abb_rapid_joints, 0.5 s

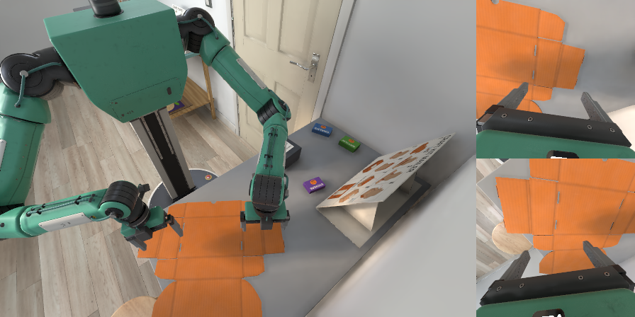R joints 33 43 -52 121 46 -91 79, 490 -182 906, 21 10 -97, 32 93 17, 110. L joints 52 18 -56 80 50 -100 13, 646 96 905, 0 -1 -100, 57 82 0, 110. Torso joints 728. Base. Camera 848 -106 1557, -56 35 -75, 58 81 -5
T_ROB_R: MoveAbsJ [33.3,42.9,-52.1,121.0,45.5,-91.3,78.9], vmax, fine, tool0;
T_ROB_R: g_MoveTo 110.0;
T_ROB_L: MoveAbsJ [52.1,17.8,-55.6,80.1,50.4,-100.2,12.9], vmax, fine, tool0;
T_ROB_L: g_MoveTo 110.0;
Set_torso [728.1];
Set_base [0.0,0.0,0.0];

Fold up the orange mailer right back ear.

T_ROB_R: MoveAbsJ [30.4,40.3,-48.6,121.1,50.0,-103.7,91.5], vmax, fine, tool0;
T_ROB_L: MoveAbsJ [52.0,17.7,-55.7,80.0,50.3,-100.0,12.8], vmax, fine, tool0;
Set_torso [729.5];
Set_base [0.1,0.0,0.0];
